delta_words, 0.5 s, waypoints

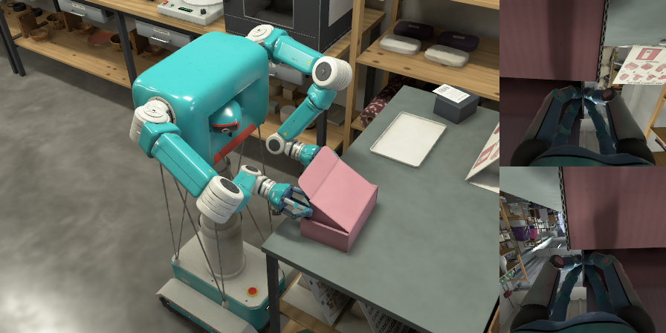R 111 1098 1089, 83 13 -54, 44 -74 51, 6, tips 0 -9 123, 10 0 123, 0 11 123, -9 0 123. L 216 1096 1266, 85 12 -52, 27 74 62, 5, tips 0 10 123, 9 0 123, 0 -9 124, -10 0 123. Base. Camera 1206, -4 65 76, 100 6 0

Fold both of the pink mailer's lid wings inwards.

R right 1 down 1 tipaway 0 open 22t500487500i510500499m500509499r488500499 L near 1 tipaway 0 open 27t500516500i511500500m500488499r489500499 B500500500
